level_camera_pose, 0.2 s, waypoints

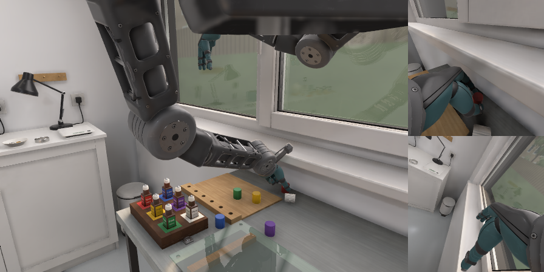R 6 11 1035, 0 100 0, -27 0 96, 96, tips 15 -12 123, 21 106 124, 4 106 125, -13 107 122. L 260 406 813, 58 81 7, 11 0 -99, 14, tips 15 -26 124, 16 -67 125, 6 -43 74, -10 -40 66. Camera 432, -1 27 96, 100 3 0
R501503509500600500473500596096t500500500i500500500m500500500r500500500 L565602453558581507511500401014t500500500i500500500m500500500r500500500

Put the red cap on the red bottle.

L565601453558581506510499401010t500497500i500504500
